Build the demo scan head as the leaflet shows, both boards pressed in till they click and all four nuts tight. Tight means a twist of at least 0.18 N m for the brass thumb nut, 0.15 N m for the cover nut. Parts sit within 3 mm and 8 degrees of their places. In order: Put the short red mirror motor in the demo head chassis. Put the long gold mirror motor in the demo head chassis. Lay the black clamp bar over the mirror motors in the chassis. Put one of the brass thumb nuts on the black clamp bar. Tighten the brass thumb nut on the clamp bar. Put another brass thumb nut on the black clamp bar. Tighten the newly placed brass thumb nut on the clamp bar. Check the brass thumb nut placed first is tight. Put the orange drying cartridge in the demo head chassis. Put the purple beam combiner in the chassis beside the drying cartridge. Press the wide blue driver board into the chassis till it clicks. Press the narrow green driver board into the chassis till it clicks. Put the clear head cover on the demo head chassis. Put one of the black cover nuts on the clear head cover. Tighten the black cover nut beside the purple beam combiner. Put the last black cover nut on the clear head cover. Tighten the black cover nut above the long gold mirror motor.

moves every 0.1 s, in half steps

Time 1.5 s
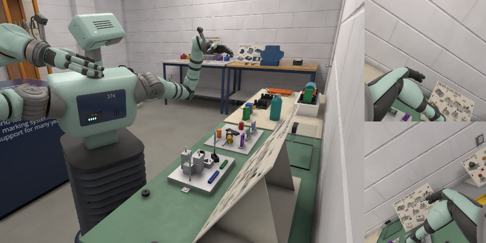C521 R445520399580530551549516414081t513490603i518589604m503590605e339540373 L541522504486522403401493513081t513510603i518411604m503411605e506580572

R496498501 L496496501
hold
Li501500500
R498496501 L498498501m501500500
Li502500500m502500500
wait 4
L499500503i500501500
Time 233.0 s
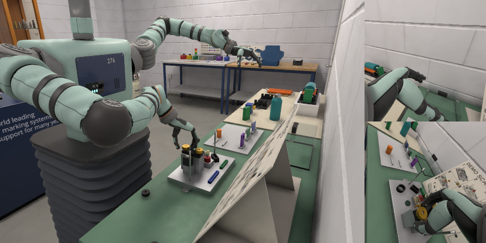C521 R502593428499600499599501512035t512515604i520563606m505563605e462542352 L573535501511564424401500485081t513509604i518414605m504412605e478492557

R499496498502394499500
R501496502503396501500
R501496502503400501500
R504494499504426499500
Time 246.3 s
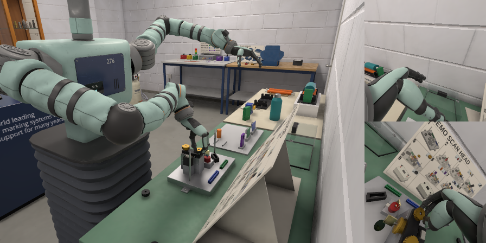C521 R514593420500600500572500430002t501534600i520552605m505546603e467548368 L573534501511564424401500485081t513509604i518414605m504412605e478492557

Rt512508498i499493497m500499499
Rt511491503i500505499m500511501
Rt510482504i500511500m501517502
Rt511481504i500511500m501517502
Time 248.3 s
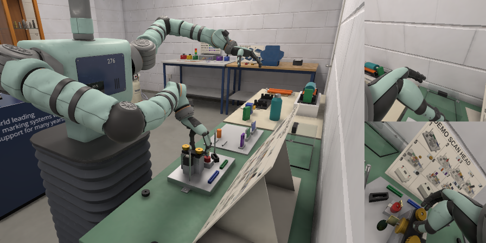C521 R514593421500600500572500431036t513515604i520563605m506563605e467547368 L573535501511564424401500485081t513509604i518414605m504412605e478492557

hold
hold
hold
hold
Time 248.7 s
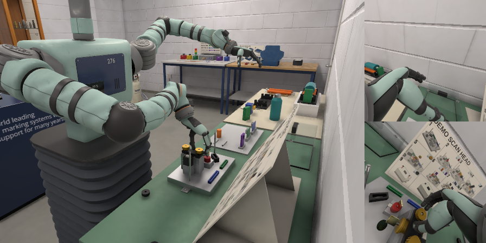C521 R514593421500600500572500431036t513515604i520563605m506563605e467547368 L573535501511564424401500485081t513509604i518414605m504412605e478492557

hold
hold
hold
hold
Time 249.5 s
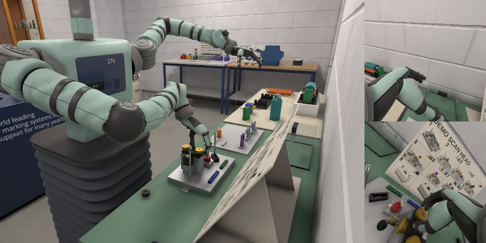C521 R514593421500600500572500431036t513515604i520563605m506563605e467547368 L573535501511564424401500485081t513509604i518414605m504412605e478492557

hold
hold
hold
hold
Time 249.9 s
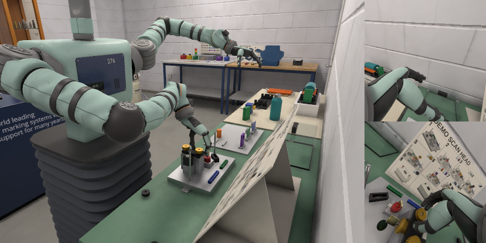C521 R514593421500600500572500431036t513515604i520563605m506563605e467547368 L573535501511564424401500485081t513509604i518414605m504412605e478492557

hold
hold
hold
hold
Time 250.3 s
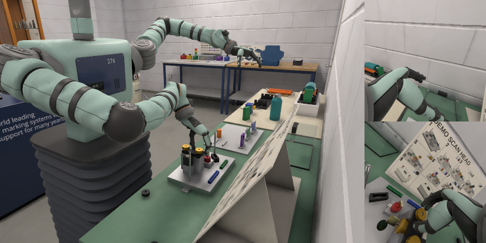C521 R514593421500600500572500431036t513515604i520563605m506563605e467547368 L573535501511564424401500485081t513509604i518414605m504412605e478492557

hold
hold
hold
hold
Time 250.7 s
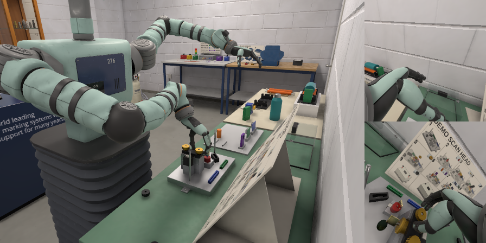C521 R514593421500600500572500431036t513515604i520563605m506563605e467547368 L573535501511564424401500485081t513509604i518414605m504412605e478492557

hold
hold
hold
hold
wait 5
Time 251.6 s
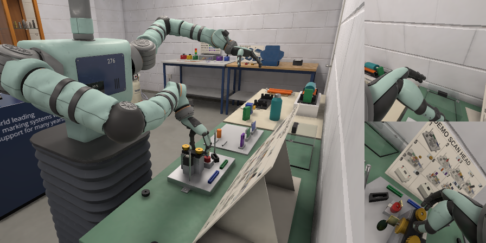C521 R514593421500600500572500431036t513515604i520563605m506563605e467547368 L573535501511564424401500485081t513509604i518414605m504412605e478492557

hold
hold
hold
hold
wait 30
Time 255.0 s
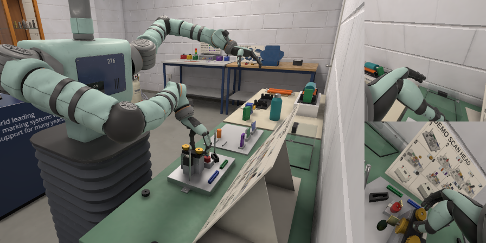C521 R514593421500600500572500431036t513515604i520563605m506563605e467547368 L573535501511564424401500485081t513509604i518414605m504412605e478492557

hold
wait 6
R496478500 L485514501500498500500t500493501i500502500m500503500
R496458500e514458497 L475530503500494500500t500487501i500507500m500509500
R494448496e514448491 L474532503500494500500t500485501i500509500m500512500
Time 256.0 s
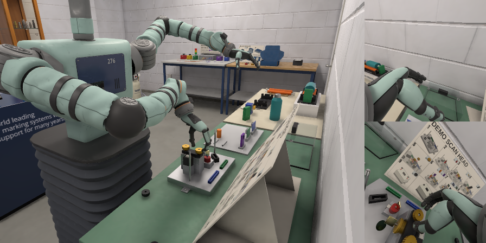C521 R514590421500600500572500431036t513515604i520563605m506563605e469543368 L572537502512564424401500484078t513505604i518416606m504414605e476492557

R492446490501500497500 L475532503500494500500t500487500i500507499m500512500
R489462483505500496500 L475532501500494500500t500489500i500508499m500512500
R484480474507500495500 L475532501500494500500t500494500i500510500m500510500
R477488462510500492500 L477528502t500496500i500504500m500505500
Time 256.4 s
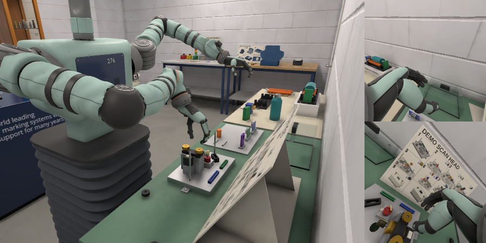C521 R512581418502600503572500431036t513515604i520563605m506563605e468537362 L567545503516564425402500479049t513489605i518427605m504429605e474491557

R474490454511500489500 L479526501502496499500i500505500m500504500
R476490458509500490500e470518449 L479526501500496500500t500498500i500501500m500501500
R479490465508500493500e472518459 L479526501500496500500t500494499i500504499m500502499
R479492467508500493500 L478528504500494500500t499500500i500501500m500501500
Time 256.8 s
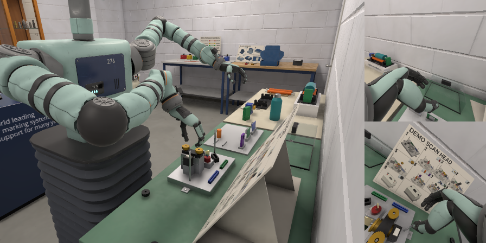C521 R508579410510599510573500431036t513515604i520563605m506563605e462541350 L563552503519564425403500476041t513487605i518433606m504434605e472492558

R479492465508500493500 L476532505500494500500t500501500i500501500
R477492462510500492500 L477530502500494500500
R476490460509500490500 L479526501e507494497
R478490463508500493500 L479526501502496499500t500501500e507494497
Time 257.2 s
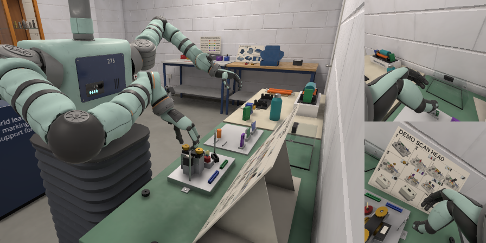C521 R504578402516597517573500431036t513515604i520563605m506563605e452544339 L559559504522564426404500472040t513486604i518434605m504435605e473492558

R479492467508500493500 L479526501501494502500
R479492465510500492500 L478530504501494502500
R477492462509500490500 L476532505500496500500
R477492462509500490500 L475530503500496500500
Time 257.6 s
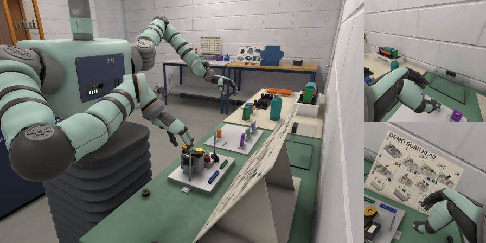C521 R500576394522595524573501432036t513515604i520563605m506563605e442546331 L555567505525564427405500468040t513487604i518434605m504435605e474492558

R478492463510500492500 L477528502500494500500
R479492465508500493500 L480526503
R479492465508498493500 L482526503500496500500
R478492463509498490500 L480530503500494500500
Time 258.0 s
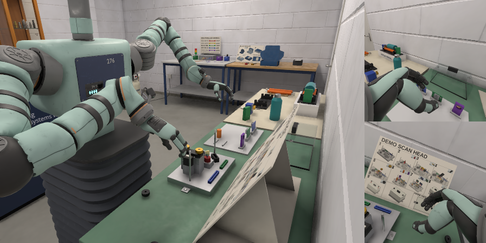C521 R495575386528591532573501432036t513515604i520563605m506563605e429548324 L550574506528564428407500464040t513487604i518434605m504435605e477493558

R476492460511500489500 L475532503502494499500
R478492463510500492500 L475530503502494499500
R479492467508500493500 L478528504500494500500
R479492467509500490500e431500485 L480528503e531504493
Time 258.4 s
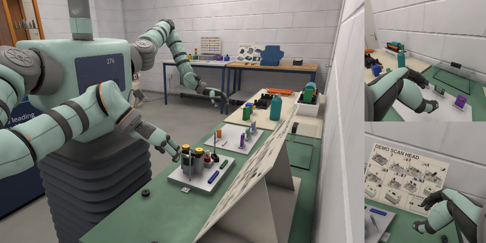C521 R491573378534586538574501432036t513515604i520563605m506563605e414547318 L545582506531564430408500460040t513487604i518434605m504435605e481495557

R479490465511498489500e417542505 L482526503500496500500e536504489
R477490462509500490500e411588531 L480528503500494500500e537510491
R476492460509500490500e419588541 L475532503501494502500e537516491
R478494463509500490500e429544526 L475532503503494501500
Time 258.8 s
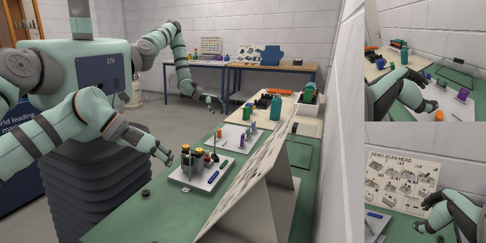C521 R487571370539580545574501433036t513515604i520563605m506563605e395560322 L541589507533564431410500457040t513487604i518434605m504435605e490497555

R479494467508502493500e440508510 L477532502502494499500
R478492463510502492500e437488502 L478532504500494500500
R477494462511500489500 L478534504500496500500
R478492463509500490500 L484520502500498500500
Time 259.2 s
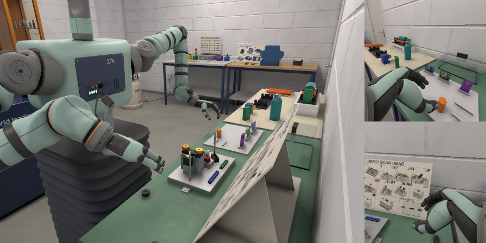C521 R482570362544574551574501433036t513515604i520563605m506563605e381558323 L537597508536564432412500453040t513487604i518434605m504435605e497504553

R479492467507500491500 L492504501500498500500
R479492467507500491500
R479492465510500492500
R477492462512500491500
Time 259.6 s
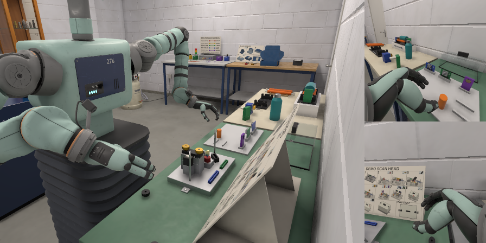C521 R479569355548568555574501433036t513515604i520563605m506563605e369553324 L536598508537564433412500452040t513487604i518434605m504435605e498504553

R476492458511498489500
R475492456511498489500
R478492459511500489500
R486494475
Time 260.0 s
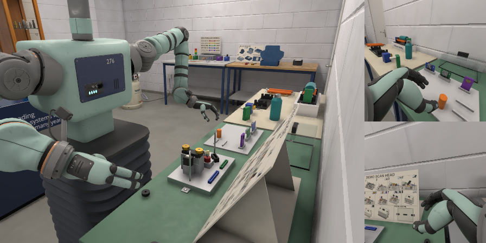C521 R473567345553559561575501434036t513515604i520563605m506563605e359545326 L536598508537564433412500452040t513487604i518434605m504435605e498504553

hold
hold
hold
hold
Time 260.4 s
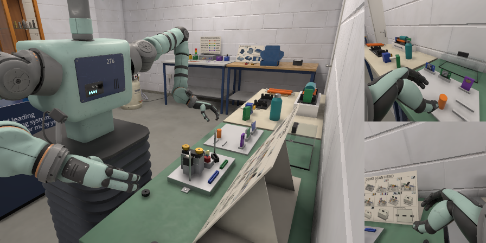C521 R473567344554558562575501434036t513515604i520563605m506563605e358544326 L536598508537564433412500452040t513487604i518434605m504435605e498504553

hold
hold
hold
L502498499
hold
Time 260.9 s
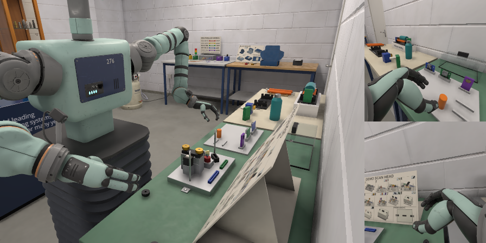C521 R473567344554558561575501434036t513515604i520563605m506563605e358544327 L536598508537564433412500452040t513487604i518434605m504435605e498504553

hold
hold
hold
hold
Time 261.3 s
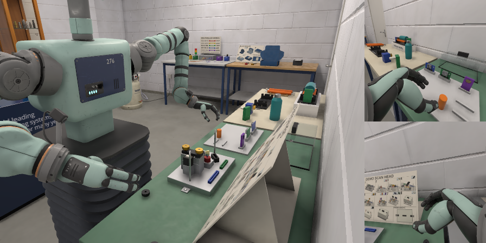C521 R473567344554558561575501434036t513515604i520563605m506563605e358544326 L536598508537564433412500452040t513487604i518434605m504435605e498504553

hold
hold
hold
hold
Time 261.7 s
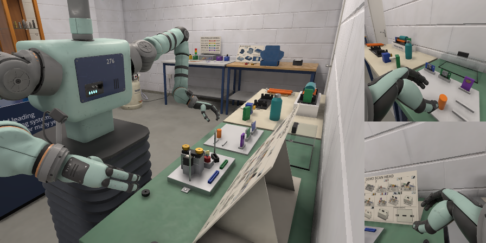C521 R473567344554558561575501434036t513515604i520563605m506563605e358544326 L536598508537564433412500452040t513487604i518434605m504435605e498504553

hold
hold
hold
hold
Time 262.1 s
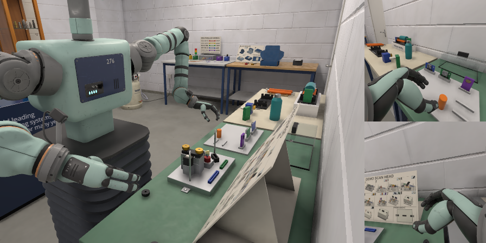C521 R473567344554558561575501434036t513515604i520563605m506563605e358544326 L536598508537564433412500452040t513487604i518434605m504435605e498504553

hold
hold
hold
L504506492t500497500i500503500m500503500
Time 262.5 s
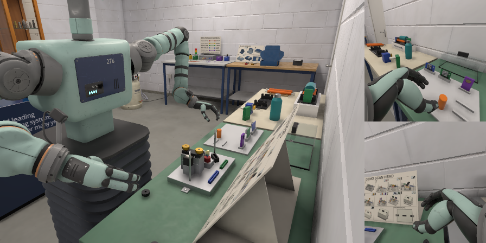C521 R473567344554558561575501434036t513515604i520563605m506563605e358544326 L536598508537564433412500452040t513487604i518434605m504435605e498504553

L508516482t500496500m500501500
L514524474t500498500i500502500m500502500
L519530470t500498500i500502500
L517528470t500494499i500505499m500503499e530536484
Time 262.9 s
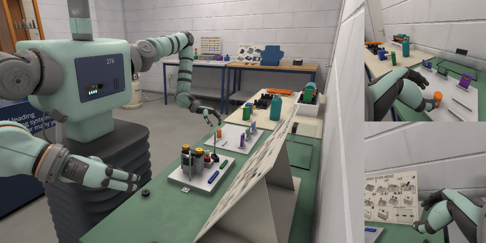C521 R473567344554558561575501434036t513515604i520563605m506563605e358544326 L539604503537564433412500452035t513484604i518437605m504437605e505511549

L514522474t499500500i500501500m500501500
R498496501501500497500 L509518478t500501500i500499500
L508514482
R496498500500500500500 L503506490
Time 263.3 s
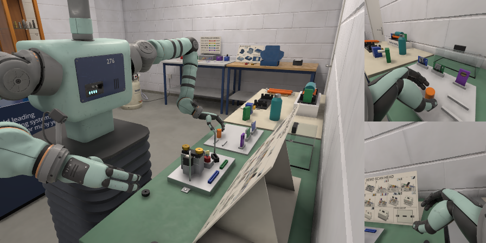C521 R473567344554557562575500434036t513515604i520563605m506563605e358545327 L542608498537564433412500452033t513483604i518438605m504438605e510517546

hold
R498496501
hold
hold
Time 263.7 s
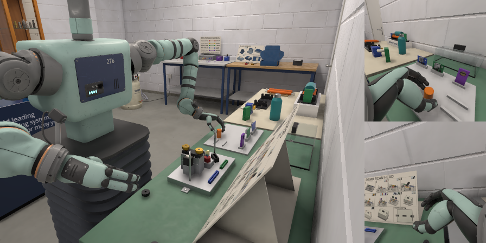C521 R473567344554557562575501434036t513515604i520563605m506563605e358544327 L542609497537564433412500452034t513484604i518437605m504438605e510517546

L500498500
hold
hold
L498496501
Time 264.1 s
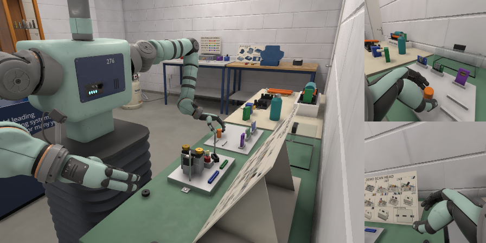C521 R473567344554557562575501434036t513515604i520563605m506563605e358544327 L542609497537564433412500452034t513484604i518437605m504438605e510518546

hold
hold
Lt500499500i500501500m500501500
Lt500495500i500505500m500505500
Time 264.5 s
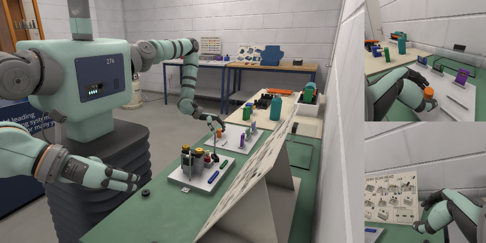C521 R473567344554557562575501434036t513515604i520563605m506563605e358544327 L542609497537564433412500452033t513484604i518437605m504438605e510517546

hold
Lt500496500i500505500m500505500
Lt500496500i500505500m500505500
Li500505500m500505500
